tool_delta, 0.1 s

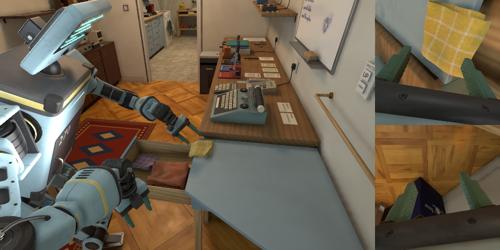R -185 649 446, 17 98 -3, 65 -9 76, 66. L 2 653 888, 74 66 -15, -65 75 13, 77. Base. Camera 1459, -2 55 84, 100 4 0

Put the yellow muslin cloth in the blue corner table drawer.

R500500500 L499517490512500500500 B500500500
